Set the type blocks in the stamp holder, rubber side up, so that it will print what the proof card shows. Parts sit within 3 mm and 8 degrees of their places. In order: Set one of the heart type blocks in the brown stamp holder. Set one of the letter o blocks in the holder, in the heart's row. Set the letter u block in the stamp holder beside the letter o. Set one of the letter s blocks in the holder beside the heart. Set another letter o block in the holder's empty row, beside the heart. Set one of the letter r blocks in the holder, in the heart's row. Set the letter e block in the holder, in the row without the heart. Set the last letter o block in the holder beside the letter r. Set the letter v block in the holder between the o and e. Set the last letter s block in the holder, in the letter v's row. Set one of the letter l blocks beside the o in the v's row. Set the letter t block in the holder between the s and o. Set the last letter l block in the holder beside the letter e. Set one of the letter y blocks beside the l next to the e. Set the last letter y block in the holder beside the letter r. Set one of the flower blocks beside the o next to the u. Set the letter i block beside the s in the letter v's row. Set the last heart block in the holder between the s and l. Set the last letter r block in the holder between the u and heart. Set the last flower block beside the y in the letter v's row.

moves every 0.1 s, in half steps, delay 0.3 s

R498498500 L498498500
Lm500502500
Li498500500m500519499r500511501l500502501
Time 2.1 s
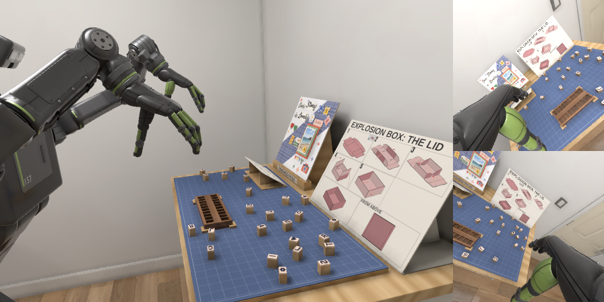C514 R467537406500600501600500508096t515488623i521606624m504606625r487607622l472604602e411525344 L464528500501600500400501493096t515512623i521394624m504394625r487393622l472396602e403513558

Li496500500m500544485r500542494l502524507
Li495500500m501555462r502564467l506554496
Lm502542456r503552448l507561468
Li498500500m502518468r502523455l504538454
Lm501504487r501503476l502512463
Lm501501494l500500483
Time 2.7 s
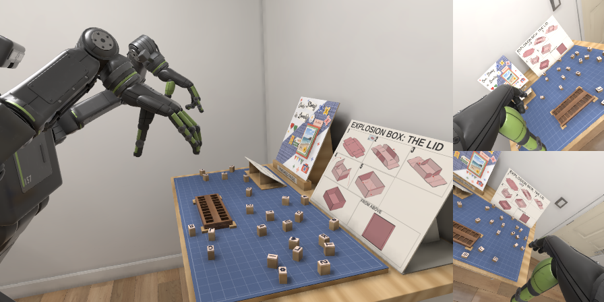C514 R468537406500600501600500508096t515488623i521606624m504606625r487607622l472604602e411525344 L464528500501600500400501493076t515512623i517395624m505447600r488449603l476437606e403513558

Lm500500496r500500497
Rm500498500 Lr500500498
Ri498500500m500481499r500489501l500498501 Lm500500498
Ri496500500m500456485r500458494l502476507
Ri495500500m502445462r502436467l506446496
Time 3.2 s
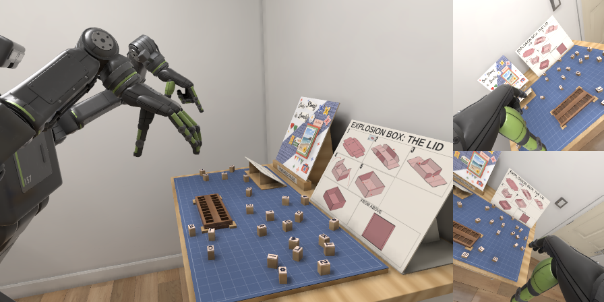C514 R468537406500600501600500508096t515488623i521606624m504606625r487607622l472604602e411525344 L464528500501600500400501493072t515512623i516395624m506456575r490460567l478461560e403513558

Rm502458456r503449447l507439468
Ri498500500m502482468r502476456l504462454
Rl502488463
Rm500499494l500500483
Rm500500496r500501495l501500494
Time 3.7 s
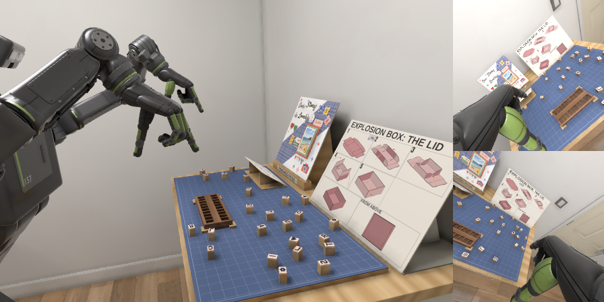C514 R468537406500600501600500508072t515488623i516604624m506545585r490540581l478542587e411525344 L464528500501600500400501493072t515512623i516395624m506456574r490460566l478462560e403513558

Rr500500498 B503500500
Rr500500498 B512500500
Rr500500499 B524501500
B535502500
B543502500
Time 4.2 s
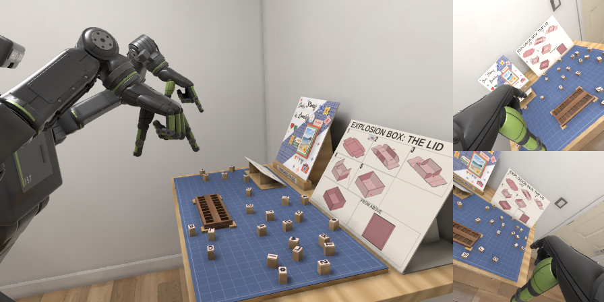C514 R468536406500600501600500508072t515488623i516605624m506544575r490540568l479539560e412525344 L465528501501600500400501493072t515512623i516395624m506456574r490460566l478462560e403513558

B548502501
B551502501
B551502500
B547502500
B541502500
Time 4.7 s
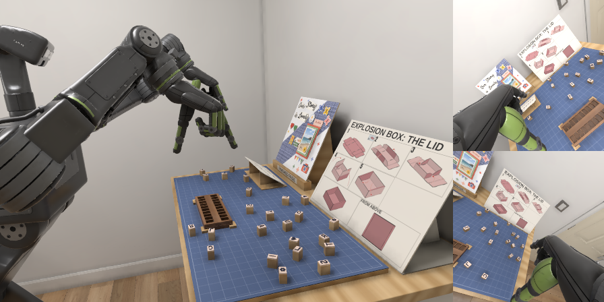C514 R490537409500600501600500508072t515488623i516605624m506544575r490540567l479539559e431525347 L487528503500600500400501493072t515512623i516395624m506456574r490460566l478462560e422513560

B533501501
B522500500
B511500500
hold
hold
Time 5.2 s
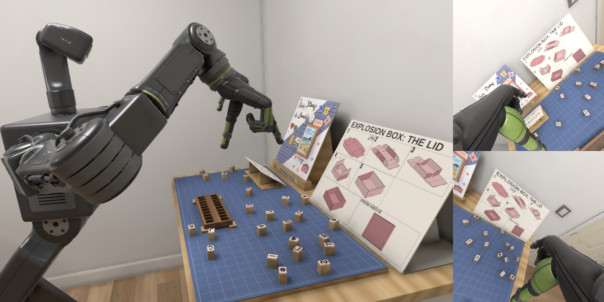C514 R513537412500600501600500508072t515488623i516605624m506544575r490540567l479539559e455525349 L510528506500600500400500493072t515512623i516395624m506456574r490460566l478462560e446513563

hold
hold
hold
hold
hold
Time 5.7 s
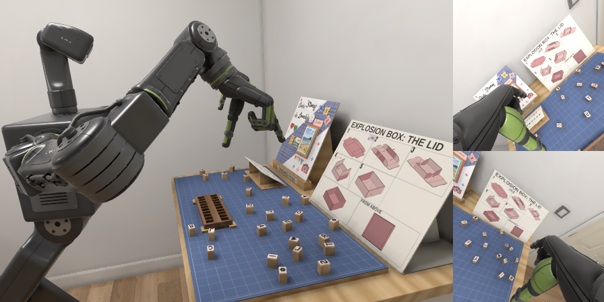C514 R513536411500600501600500508072t515488623i516605624m506544575r490540567l479539559e457525349 L509528506501600500400501493072t515512623i516395624m506456574r490460566l478462560e449513563

hold
hold
R498480500t500502501i500498501 L505510497502508500500t500498501i500502501
R498460498500506500500t500512501i500489501 L519524492502516500500t500488501i500511501
R498438490500524500500 L528538488502522500500i500512501
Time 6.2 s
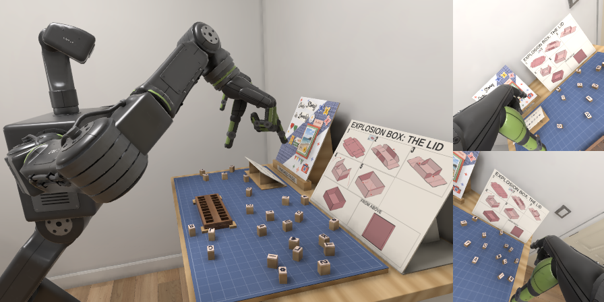C514 R514537412500600501600500508072t515488623i516605624m506544575r490540567l479539559e458525350 L510528506501600500400501493072t515512623i516395624m506456574r490460566l478462560e449513563

R496428482500542500500t500513501i499486501e497436523 L533546485504528499500t500487501i500513501
R494436481498546500500i499487500e491430523 L539556481506536499500i500512500
R494452483498538498500t500506498i500487500e490446519 L544562478506542499500t500494499i500513500
R496476491500522500500t500509500i500489500e494472511 L548566475505544497500t500491500i500511500
Rt500511500i500489500 L550568475505544497500t500490500i500512500
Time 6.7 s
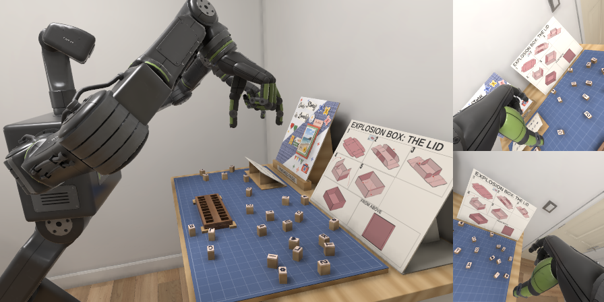C514 R514524409500600501599500487051t515502625i515591625m506544575r490540567l479539559e458516353 L518538503501600503401500512050t515498625i516409626m506456574r490460566l478462560e451518563

Rt500512500i500495500 L550568475505544497500t500490500i500505500
R498498500t500510500i500495500 L548568475503544497500t500492500i500505500
Rt500500499i500496500r500500499 L548568477503544495500t500496500i500501500
Rt501510498i502483497m500500498r500500497l500501499 L549566479505544493500t500495499i500511498m500500499r500500499l501499499
Rt500503499i500496499m500500499r500500499l500501500 L548566477505544493500i499501500m499500500r500500499l501499500e524536460
